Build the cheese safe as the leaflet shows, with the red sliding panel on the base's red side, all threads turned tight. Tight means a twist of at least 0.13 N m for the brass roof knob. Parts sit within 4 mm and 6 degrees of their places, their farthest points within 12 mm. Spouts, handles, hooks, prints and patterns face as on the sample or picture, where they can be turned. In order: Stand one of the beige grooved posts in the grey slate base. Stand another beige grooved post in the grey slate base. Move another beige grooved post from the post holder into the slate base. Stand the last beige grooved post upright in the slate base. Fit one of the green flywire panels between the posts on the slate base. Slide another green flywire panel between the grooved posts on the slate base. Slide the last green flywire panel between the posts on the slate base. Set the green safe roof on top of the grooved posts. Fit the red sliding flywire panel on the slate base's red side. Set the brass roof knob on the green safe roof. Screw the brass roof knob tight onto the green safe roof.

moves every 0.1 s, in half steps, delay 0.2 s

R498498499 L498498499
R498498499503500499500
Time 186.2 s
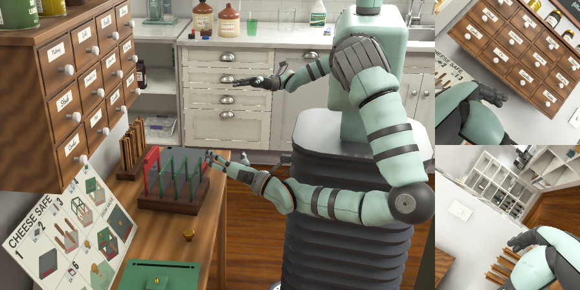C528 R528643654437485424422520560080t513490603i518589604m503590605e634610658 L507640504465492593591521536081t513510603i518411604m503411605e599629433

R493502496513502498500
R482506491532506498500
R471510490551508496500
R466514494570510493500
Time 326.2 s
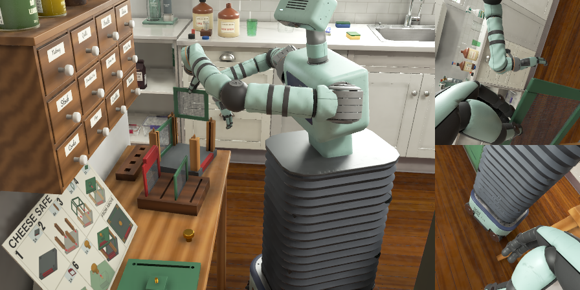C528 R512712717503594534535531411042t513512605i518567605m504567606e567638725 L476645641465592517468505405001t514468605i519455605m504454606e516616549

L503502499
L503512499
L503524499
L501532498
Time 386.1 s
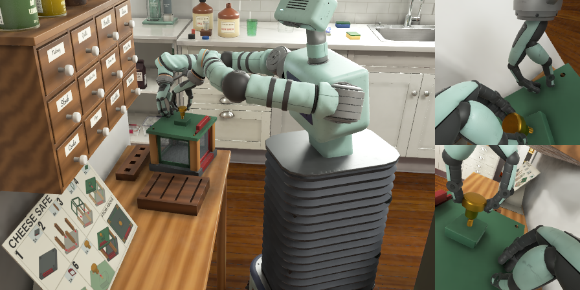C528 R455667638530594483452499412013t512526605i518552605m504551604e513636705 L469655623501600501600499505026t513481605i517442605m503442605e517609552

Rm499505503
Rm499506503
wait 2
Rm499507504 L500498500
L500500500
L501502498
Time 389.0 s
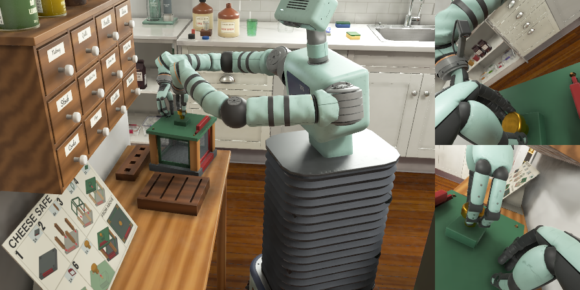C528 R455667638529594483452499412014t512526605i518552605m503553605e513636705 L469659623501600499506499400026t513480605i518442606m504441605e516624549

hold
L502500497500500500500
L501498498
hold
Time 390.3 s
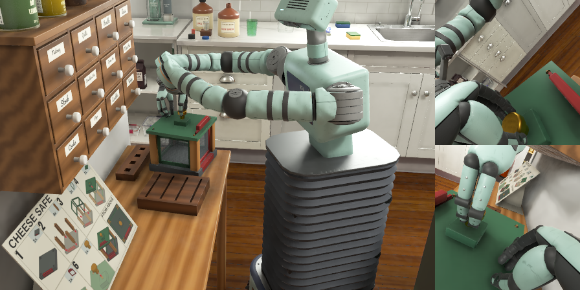C528 R455667638529594483452499412014t512526605i518552605m503553605e513636705 L469658623501600500487500401026t513480605i518442606m504441605e517623552

L498502496502496501500e498494496
L493502496501488503500t500501500i500498500m500498500e497492486
Rm500509504 L493500496499450502500t500502500i500498500m500498500
L498498496500408500500t500503500i500498500m500497500
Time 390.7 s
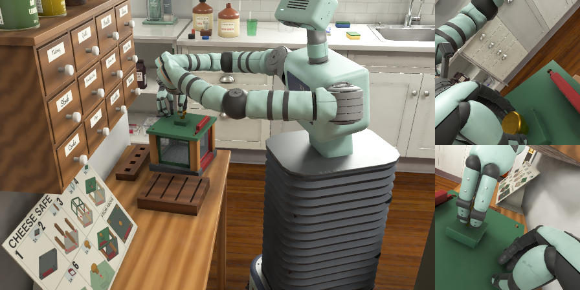C528 R455667639529594483452499412014t512526605i518552605m503553605e513636705 L468659623500600500492500400030t513482605i518439606m504440605e516622550

L505498496502392501500t500504500i500497500m500497500
L507498497502390501500t500502500
L504498500503390499500
Rm499510505 L503496502503388499500
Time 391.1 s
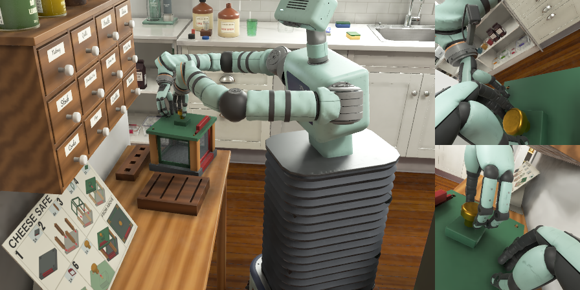C528 R455667638529594483452499412013t512526605i518552605m504552605e513636705 L468659622500600499571499430037t513486605i518436606m504437605e514615537

L504496500500388500500i500501500
L503496499500394500500
Rm499510504 L500496500500434500500t500499500
L501496498500478500500
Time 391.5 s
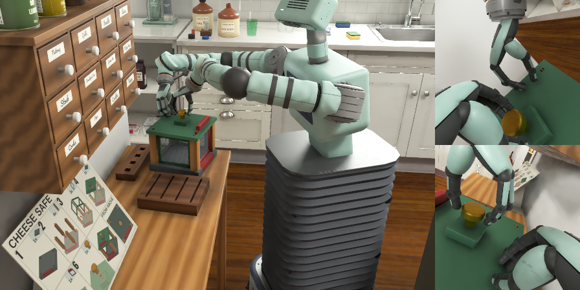C528 R455667639529594483452499412014t512526605i518552605m504553606e513636705 L468659622500600500600500494037t513486605i518436606m504436605e517603550

L502498497500496500500
hold
hold
L502498501500502500500t500497500i499504500m500503500
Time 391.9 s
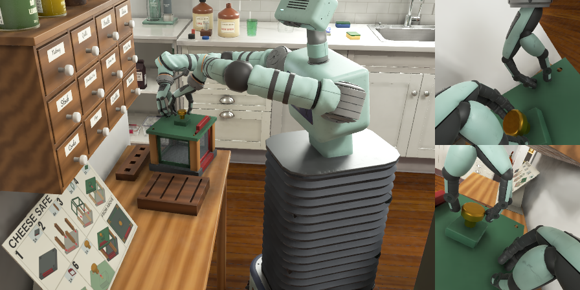C528 R455667638529594483452499412013t512526605i518552605m503552605e513636705 L468659622500600500600500504036t513485605i518436606m504436605e518602553

L500498500500512500500t500496499i499504499m500502499
L501498498500550500500t501482496i499512497m500506498e488516458
L501498498500592500500t499500500i500502500m500504500
Rm499509503 L499498497500610500500t501486497i500511498m500504499
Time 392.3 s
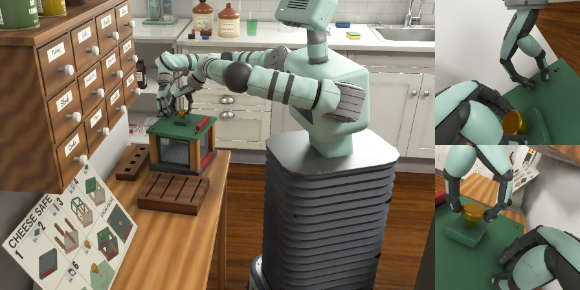C528 R455667639529594483452499412014t512526605i518552605m503553606e513636705 L469659622500600500597500477028t513480604i517440605m504440604e517603549

L498498496501612498500t502472490i500521493m500508497
L498498496501612498500t504463484i499527490m500511496
L497498498502612501500t503468487i499524491m500509497
L497498498502612501500t502471489i499522493
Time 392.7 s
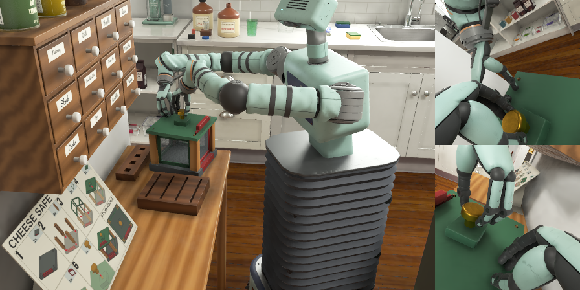C528 R455667638529594483452499412014t512526605i518552605m503553605e513636705 L468659622500600499547499412025t514479604i516440605m503442604e514616538

L497500498501606498500t500476492i501519495m501506499
L500500500503568499500t498484495i500514496m501503499
L503500499502524501500t497489498i500511498m500502500
Lt496492498i500508498m500501500
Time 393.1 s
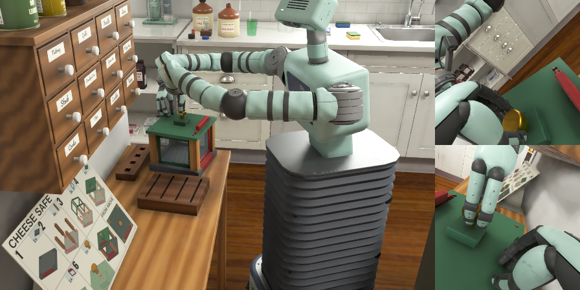C528 R455667639529594483452499412014t512526605i518552605m503554605e513636705 L468659622500600500489500401026t515480604i518440606m503442605e516622551

Lt498494499i499506499m500501500
Lt498496499i500505499m501500500
hold
Rm500508504 Lt499492498i500508498m500502499
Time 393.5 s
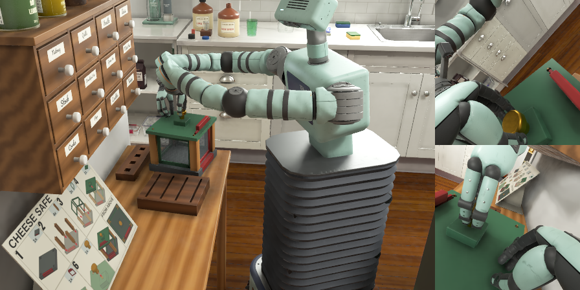C528 R455667639529594483452499412014t512526605i518552605m503553605e513636705 L468659622500600500487500401028t513481604i518440606m504441605e516622552

Lt499493499i499507499e503510511
Lt500498500i499502500m500501500
L501500498500498500500t500501500i500499500m500499500
L501500498500496500500t500502500i500499500m500498500
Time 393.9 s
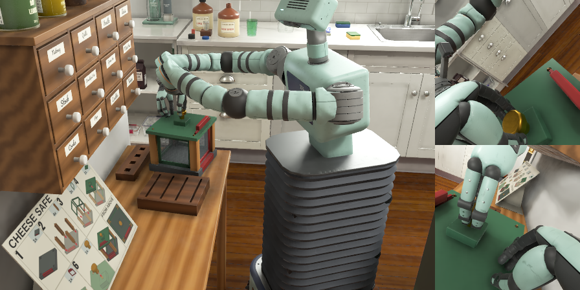C528 R455667639529594483452499412014t512526605i518552605m503553605e513636705 L468659623500600500487500401028t513481605i518440606m504441605e517623552

L499500497500486500500t500502500i500498500m500497500e496494484
L499498497500448500500t500502500i500497500m500497500
Rm499508504 L502496497500410500500t500502500
L507498497502394501500
